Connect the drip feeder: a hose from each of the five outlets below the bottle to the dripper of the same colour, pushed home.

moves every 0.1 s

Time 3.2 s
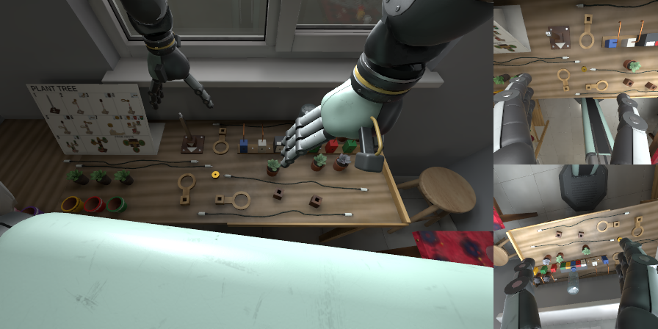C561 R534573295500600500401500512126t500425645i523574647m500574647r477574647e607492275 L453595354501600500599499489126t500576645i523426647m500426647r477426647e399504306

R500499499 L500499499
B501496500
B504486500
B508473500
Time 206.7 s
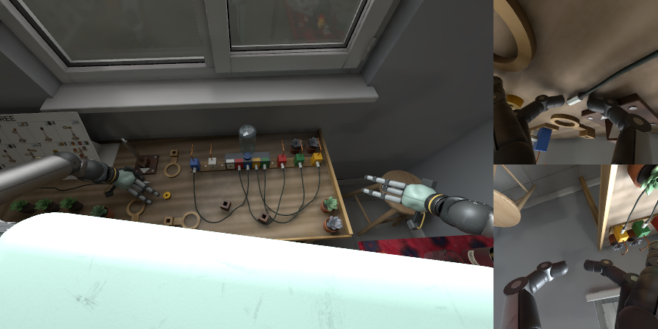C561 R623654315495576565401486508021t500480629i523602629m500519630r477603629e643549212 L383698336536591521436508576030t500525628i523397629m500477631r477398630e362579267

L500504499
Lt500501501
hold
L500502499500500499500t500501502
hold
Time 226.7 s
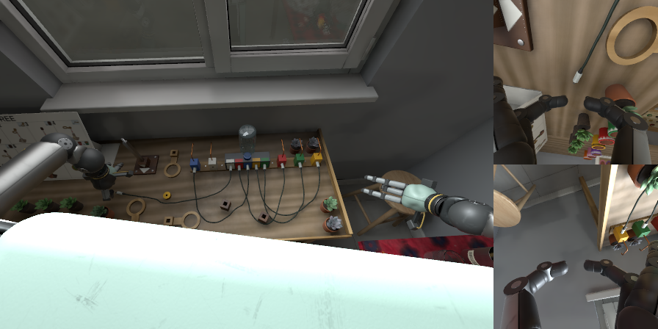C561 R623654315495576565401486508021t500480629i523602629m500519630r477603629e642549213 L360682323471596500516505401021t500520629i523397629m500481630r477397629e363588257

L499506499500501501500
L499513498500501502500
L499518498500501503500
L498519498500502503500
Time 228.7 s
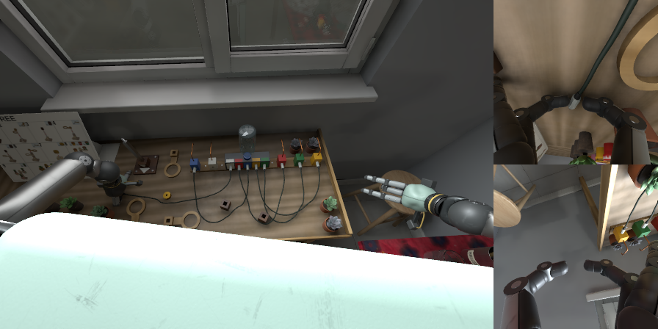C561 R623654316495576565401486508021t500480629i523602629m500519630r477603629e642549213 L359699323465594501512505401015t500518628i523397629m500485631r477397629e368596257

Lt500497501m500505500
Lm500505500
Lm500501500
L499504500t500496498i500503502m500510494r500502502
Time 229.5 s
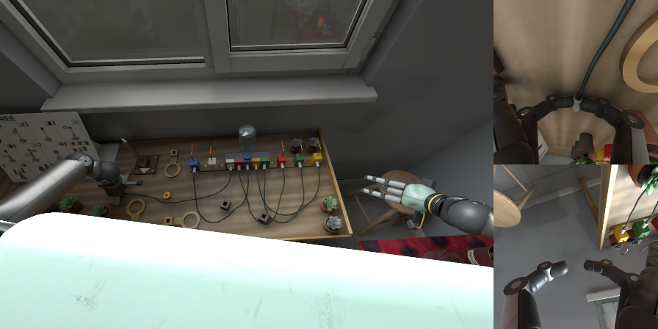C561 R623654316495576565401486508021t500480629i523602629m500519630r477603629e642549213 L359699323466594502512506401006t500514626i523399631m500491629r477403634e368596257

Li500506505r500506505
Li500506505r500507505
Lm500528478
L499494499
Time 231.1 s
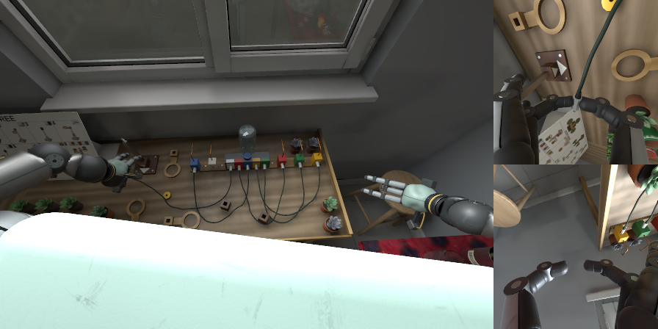C561 R623654315495576565401486508021t500480629i523602629m500519630r477603629e642549213 L383666330484592537477533408005t500514627i523419644m500490631r477419644e355568246

L528481507510515493500t500485491i500504502m500526480e507521464
L528481507510515493500t500486492m500525481r500503501e510524466
L529482508509514493500e508517477
L529483508508514493500t500490495i500503501m500520486r500504501
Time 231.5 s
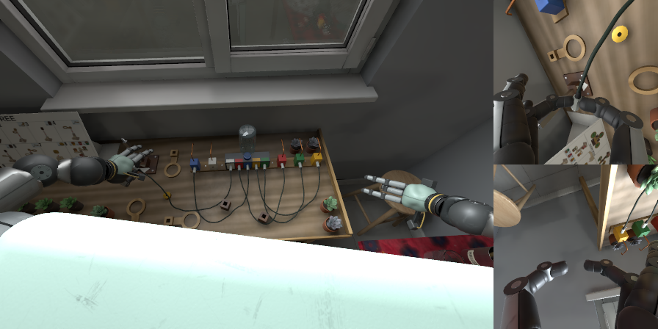C561 R624654316495576565401486508021t500480629i523602629m500519630r477603629e643549213 L397658334503586550462548421005t500513628i523422645m500490631r477423645e358576233

L529483508508515492500t500491496m500518489r500503501
L529483507507515491500t500492497m500516490r500501500
L528483507507515491500t500492496r500498500
L528483507507515491500t500490494i500499499m500519486r500498499
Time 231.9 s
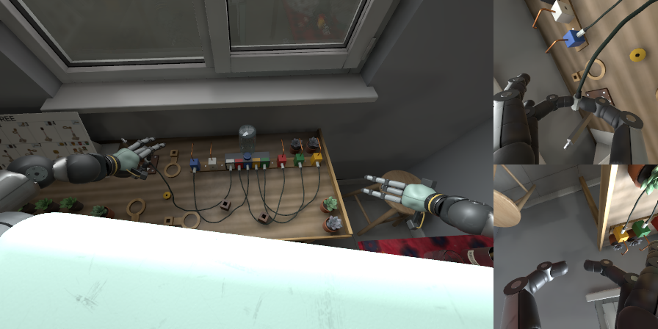C561 R623654315495576565401486508021t500480629i523602629m500519630r477603629e642549213 L410651338525579556453561436006t500514628i523424646m500490631r477425646e360578230

L528483507506515491500t500491495m500518488
L529482507506516491500t500489493m500520485r500499500e497496512
L530481507505516491500t500487492i500499500m500523482
L532479508505515491500t500489494m500520486
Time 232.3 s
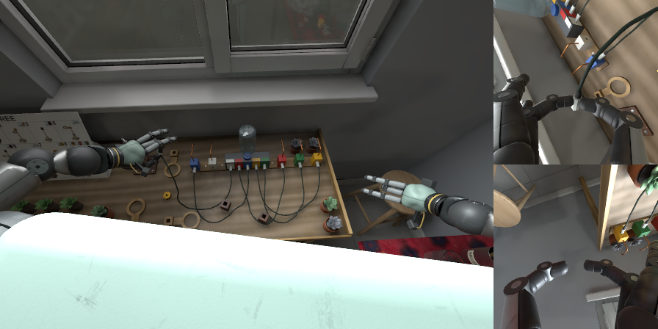C561 R623654315495576565401486508021t500480629i523602629m500519630r477603629e642549213 L423643342548569554448572453005t500514628i523423645m500490631r477422645e358577235

L534476508505515491500t500487493m500523483
L535473508504516491500t500489494m500520485r500501500
L537470508504516492500t500487492m500523482e495484534
L537469508504514493500t500485491m500525480e496480536
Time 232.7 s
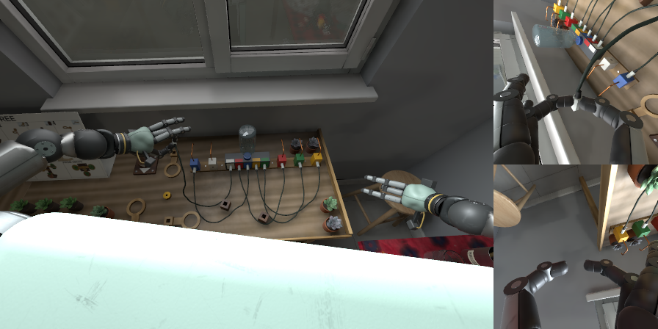C561 R623654315495576565401486508021t500480629i523602629m500519630r477603629e642549213 L437633345565560546449580468005t500514628i523423645m500490631r477423646e357573248

L532472507503511494500t500484490m500528477
L528473506502509495500t500482488m500530474r500499500e502496525
L528470506502508496500e508520519
L531467506503508497500t500484490i500501500m500527478r500501500e513531521
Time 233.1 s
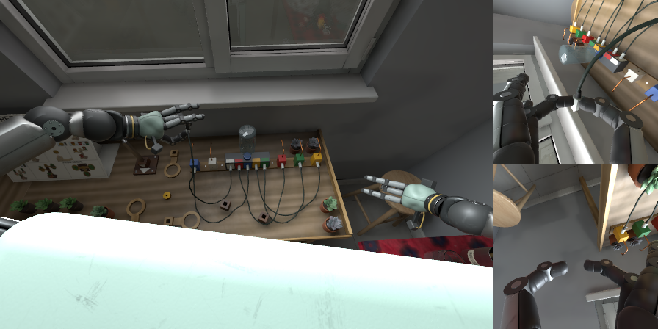C561 R623654315495576565401486508021t500480629i523602629m500519630r477603629e642549212 L453619349577552536451585481005t500514628i523423645m500491631r477422645e357572258

L533464506503507498500t500488493i500505502m500523483r500504502e515526528
L534462507502507499500t500491495m500518488r500504502
L536462507502507499500t500492496i500502501m500516489r500502501
L538462506503507499500i500499499r500500499
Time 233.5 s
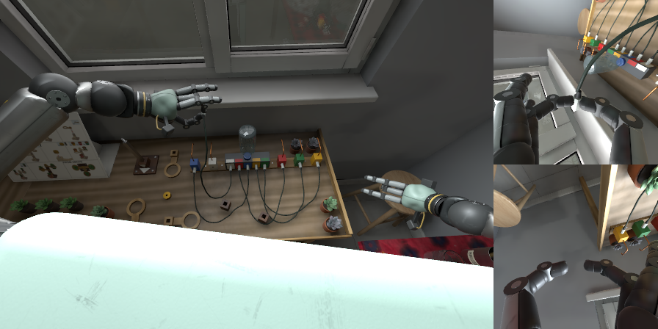C561 R623654315495576565401486509021t500480629i523602629m500519630r477603629e642549213 L466605352581550530451587488005t500514628i523426647m500491631r477425647e365582273

L538476500503508501500
L538495492502509504500i500497499r500497499
L530515485501508506500
L517531481501505506500
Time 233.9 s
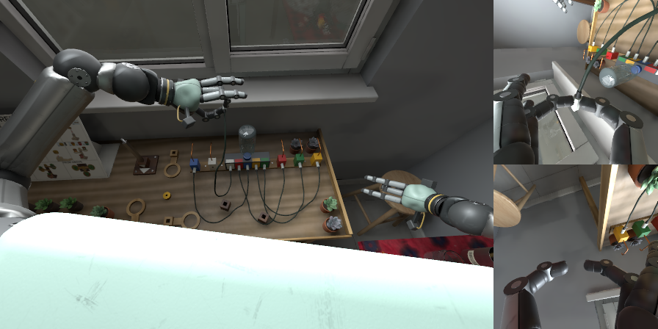C561 R623654315495576565401486508021t500480629i523602629m500519630r477603629e642549212 L484601350582553521446584497005t500514628i523424646m500491631r477423646e374587286

L506535482500503505500i500499500r500499500
L500528486500502504500
L498516491t500491495m500517488
L498506496500500501500m500516489r500500499
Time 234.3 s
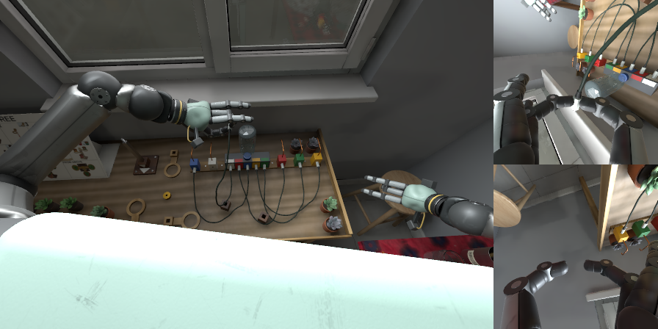C561 R623654315495576565401486508021t500480629i523602629m500519630r477603629e642549212 L486613344579558518441581499005t500514628i523423646m500491631r477422646e375590284

Lr500499499
Lt500492496r500500499
hold
L505498498500501500500
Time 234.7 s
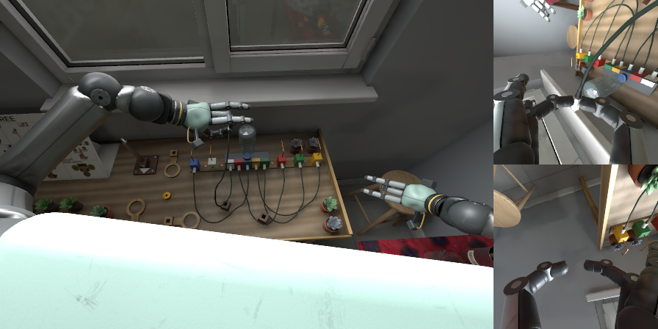C561 R623654315495576565401486508021t500480629i523602629m500519630r477603629e642549212 L485613344579558518441581499005t500514628i523423646m500491631r477423645e374590284

L515495495501502501500
L526493493501504501500
L535491491501506501500
L540496488501506502500
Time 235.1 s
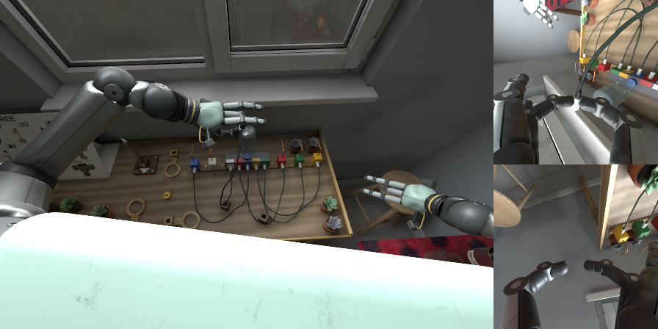C561 R623654315495576565401486509021t500480629i523602629m500519630r477603629e642549212 L496611341579559514440580503005t500514628i523423646m500491631r477423645e382593292

L540505484502505503500
L529519482502503504500
L512533483502501504500
L498541485502499504500
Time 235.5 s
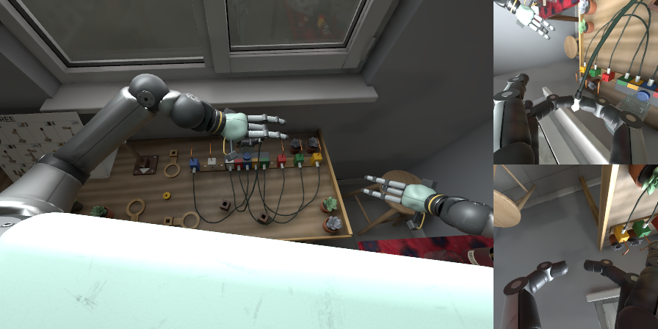C561 R623654315495576565401486508021t500480629i523602629m500519630r477603629e642548212 L508619335576563512436576508005t500514628i523423646m500491631r477423645e391599296

L490545486501497504500
L486545489501496504500
L484545491501496504500
L481543493501497504500
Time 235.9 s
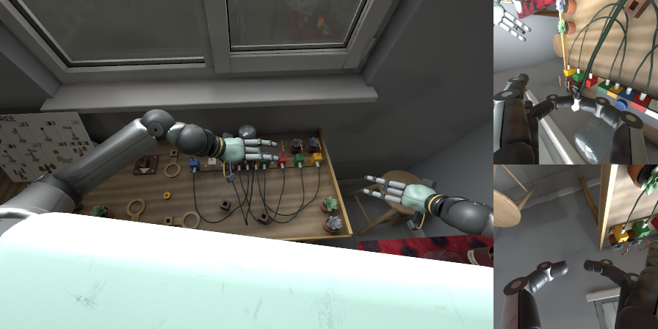C561 R623654315495576565401486508021t500480629i523602629m500519630r477603629e642549212 L505637331572567516431572507005t500514628i523423646m500491631r477423645e388605286

L477541495501497504500
L473540497500497505500
L469538499500497505500
L467535502500497504500
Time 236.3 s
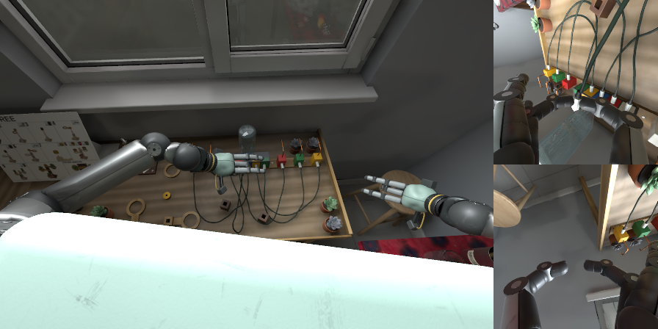C561 R623654315495576565401486508021t500480629i523602629m500519630r477603629e642549212 L493657329566573519425566504005t500514628i523423646m500491631r477423645e381605276

L465533503500497504500
L464531504499497504500
L463531504499497504500
L463531505499497503500
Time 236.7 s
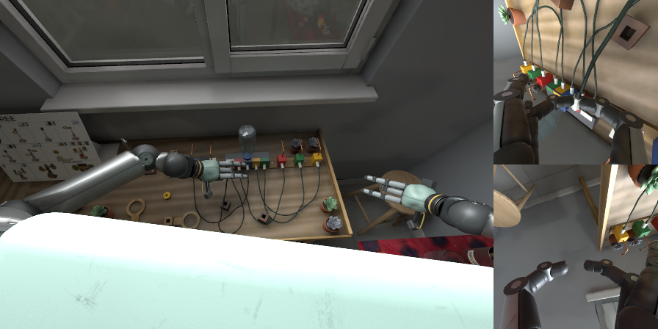C561 R623654315495576565401486508021t500480629i523602629m500519630r477603629e642549213 L477671331561577521421562500005t500514628i523423646m500491631r477423645e376602270

L463531505499497504500
L467530508500497504500
L472528513500498503500
L481523517499499502500
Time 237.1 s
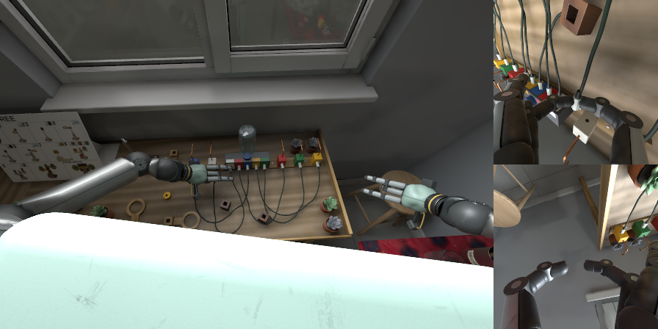C561 R623654315495576565401486508021t500480629i523602629m500519630r477603629e642549213 L464683334556580522419558497005t500514628i523423646m500491631r477423645e374601267

L491515519
L498507513
L499502505
hold
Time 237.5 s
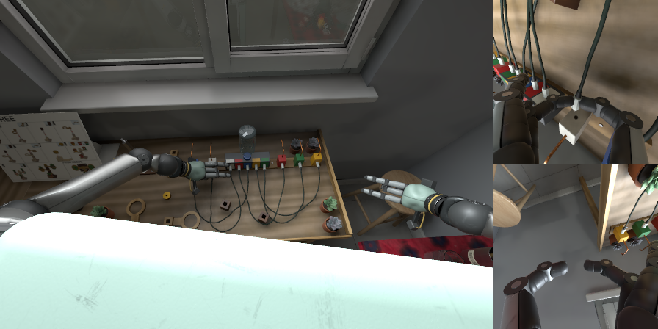C561 R623654315495576565401486508021t500480629i523602629m500519630r477603629e642549212 L460689340555581522418557496005t500514628i523423646m500491631r477423645e377603270

hold
L499500500500499500500
L499500502499498500500
L498499504498497500500
